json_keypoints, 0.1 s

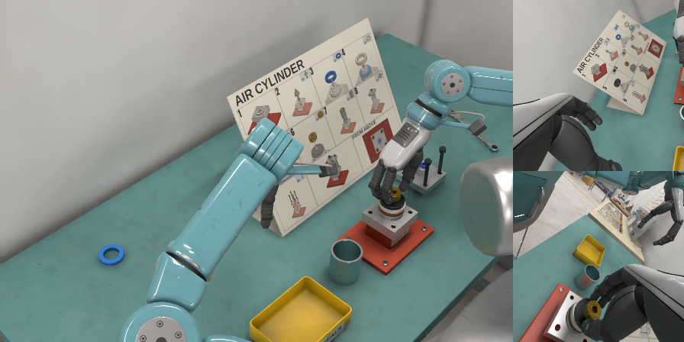R 516 -101 126, 0 -1 -100, -6 100 -1, 29, tips 15 26 124, 24 70 126, 6 70 126. L 526 191 231, 0 0 -100, -96 28 0, 63, tips 15 -8 125, 21 -86 126, 4 -86 126. Base. Camera -159 618 1005, 64 -40 -66, -52 -85 0
{"right": {"points": [515.1, -99.5, 246.4, 517.0, -125.5, 126.8, 514.0, -76.7, 126.1], "thumb": [14.9, 25.7, 124.1], "index": [24.0, 69.7, 125.5], "middle": [6.3, 69.5, 125.7]}, "left": {"points": [525.4, 191.0, 350.9, 485.6, 202.2, 230.9, 565.7, 179.2, 231.0], "thumb": [14.7, -7.7, 124.8], "index": [21.1, -86.1, 125.8], "middle": [4.2, -86.0, 125.7]}, "base": [0.0, 0.0, 0.000]}

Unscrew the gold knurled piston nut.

{"right": {"points": [514.4, -99.1, 247.7, 504.5, -123.6, 127.8, 524.4, -75.8, 127.6], "thumb": [15.0, 24.6, 124.1], "index": [24.0, 71.0, 125.5], "middle": [6.3, 71.0, 125.2]}, "left": {"points": [525.6, 190.9, 351.0, 485.6, 202.2, 230.9, 565.9, 179.2, 231.1], "thumb": [14.8, -7.3, 124.8], "index": [21.0, -86.3, 125.8], "middle": [4.2, -85.1, 125.1]}, "base": [0.1, 0.1, 0.000]}
